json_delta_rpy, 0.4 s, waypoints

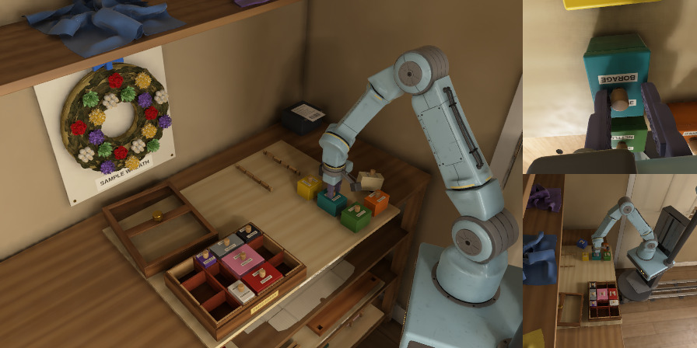R 465 -184 77, 0 -1 -100, -32 -95 1, 28. Camera 243 956 1015, 29 -74 -60, -93 -37 0

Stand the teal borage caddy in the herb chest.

{"arm": {"position": {"x": 0.0, "y": 0.5, "z": 0.2}, "rotation": {"roll": -0.1, "pitch": -0.1, "yaw": 0.0}, "grip": 0.01}}
